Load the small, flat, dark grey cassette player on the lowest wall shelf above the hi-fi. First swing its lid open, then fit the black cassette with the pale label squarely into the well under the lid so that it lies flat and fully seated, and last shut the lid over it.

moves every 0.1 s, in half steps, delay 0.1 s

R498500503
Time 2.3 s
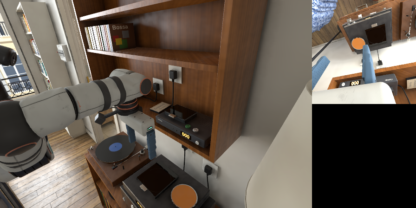C525 R474588363500600500434500575096e438532307

R498504503
R497512500e501516498
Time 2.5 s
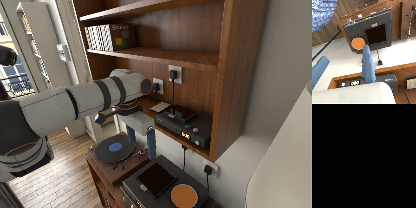C525 R474588363500600500434500575096e438532308

R497526500e500532497
R499538502e501542498
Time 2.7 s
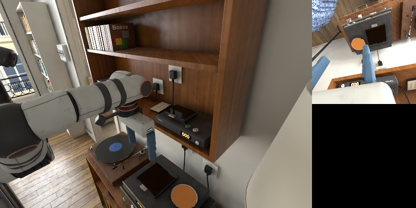C525 R474590363500600500434500575096e439533307

R499548502e504546498
R499550502e505548496
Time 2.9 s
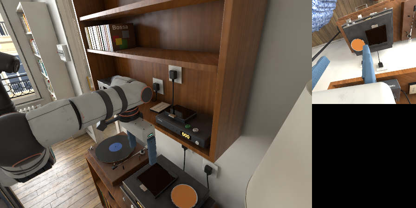C525 R474595363500600500434500575096e439537307

R499544502e502546497
R499540502e501542498
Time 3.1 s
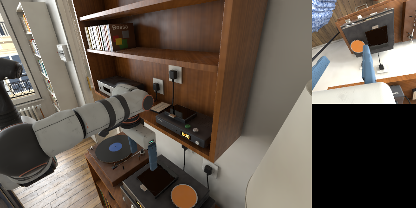C525 R474601363500600500434499575096e439542307

R496538502e501542498
R496538502e501542498
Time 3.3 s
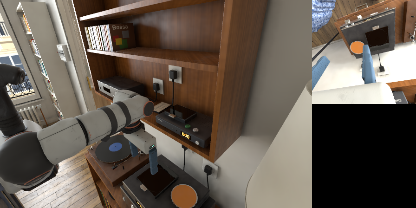C525 R474605363500600500434500575096e439547307

R499538502e501542498
R499538502e501542498
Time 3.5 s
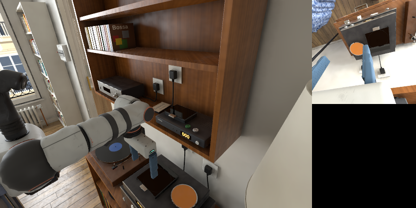C525 R474610363500600500434500575096e439551307

R499538502e501542498
R499536502e500540500
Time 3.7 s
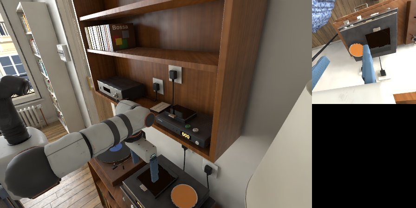C525 R474614363500600500434499575096e439556307

R499536502e500540500
R496536502e498540499
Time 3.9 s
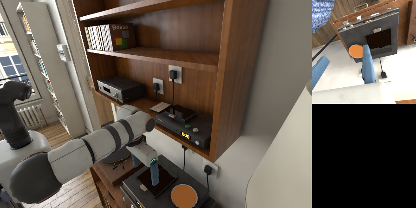C525 R474618363500600500434499575096e439560307

R496528502e497536500
R499514502e497522500
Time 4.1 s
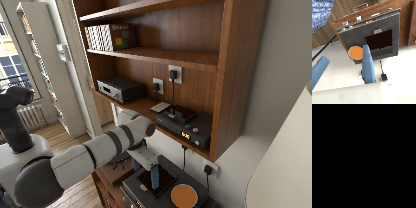C525 R474622363500600500434500575096e439564307

hold
hold
